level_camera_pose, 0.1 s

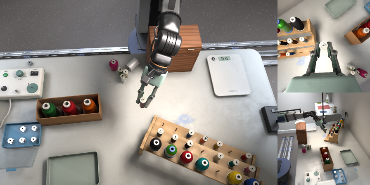R 40 803 334, -30 78 -55, -88 0 48, 21. Camera 1003, 3 91 42, 100 -3 0
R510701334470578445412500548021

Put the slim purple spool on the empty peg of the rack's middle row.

R524700325474578443409500542013
